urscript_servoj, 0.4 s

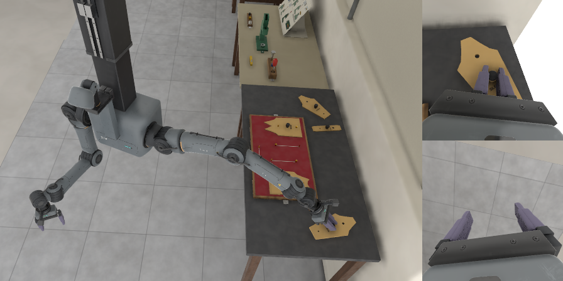R joints 0 -5 2 103 28 -97 108, 446 -241 558, 12 15 -98, 68 -74 -3, 94. L joints 7 110 -87 45 -7 16 -8, 47 1070 875, 0 74 -67, 100 0 0, 21. Torso joints 210. Base. Camera 938 766 2315, -60 -20 -77, -38 92 5
servoj([0.0041, -0.0941, 0.0429, 1.8017, 0.4803, -1.7004, 1.8806]) # right
rq_move(0) # right
servoj([0.1174, 1.9188, -1.5258, 0.7872, -0.1234, 0.2858, -0.1457]) # left
rq_move(199) # left
set_torso([0.210])
set_base([0.000, 0.000, 0.0000])

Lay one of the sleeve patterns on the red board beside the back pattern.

servoj([0.1088, 1.9651, -1.5092, 0.7943, -0.1347, 0.3253, -0.1532]) # left
rq_move(255) # left
set_base([0.000, 0.000, 0.0002])
